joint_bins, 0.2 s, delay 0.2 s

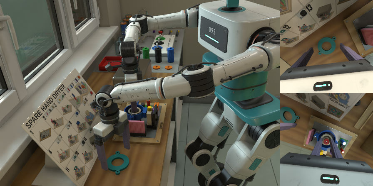R joints 86 21 -89 90 -94 90 -97, 474 -58 108, 1 0 -100, -25 -97 0, 34. L joints 87 12 -105 47 99 -77 -19, 607 140 39, -1 0 -100, -80 -59 0, 118. Torso joints 313. Base. Camera 712 955 764, -22 -84 -50, -95 30 -8

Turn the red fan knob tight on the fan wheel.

129 128 127 128 129 127 58 67 128 128 128 128 128 128 128 236 128 128 128 128
